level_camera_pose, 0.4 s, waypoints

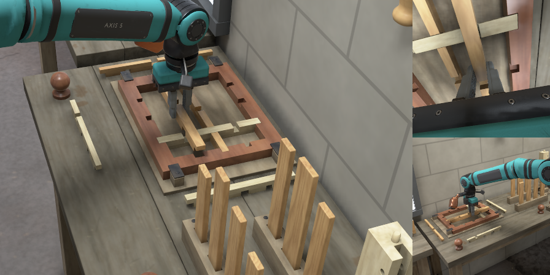R -11 904 1210, 0 100 0, -93 0 -36, 19. Camera 1662, 3 63 78, 100 -5 0
R497726552500600500407500464019

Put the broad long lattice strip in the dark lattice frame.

R497731552500600500407500464000
